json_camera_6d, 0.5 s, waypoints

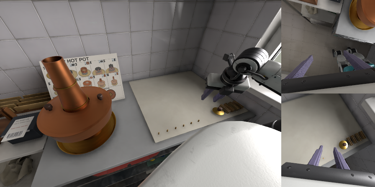R 346 23 543, 11 45 89, 96 17 -21, 44. L -390 226 100, 0 77 64, 77 -41 49, 128. Base. Head -40 40. Camera 1367, 0 -77 -64
{"right": {"position": [0.346, 0.023, 0.543], "rotation": [0.244, -0.876, 0.416, 0.963, 0.169, -0.209], "gripper": 0.044}, "left": {"position": [-0.390, 0.226, 0.100], "rotation": [-0.637, -0.494, 0.592, 0.771, -0.409, 0.488], "gripper": 0.128}, "base": [0.000, 0.000, 0.000], "head": [-0.690, 0.697]}

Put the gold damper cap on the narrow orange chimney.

{"right": {"position": [0.458, 0.066, 0.600], "rotation": [0.335, -0.866, 0.372, 0.929, 0.238, -0.283], "gripper": 0.044}, "left": {"position": [-0.390, 0.226, 0.100], "rotation": [-0.637, -0.495, 0.592, 0.771, -0.408, 0.488], "gripper": 0.128}, "base": [0.000, 0.000, 0.000], "head": [-0.690, 0.697]}
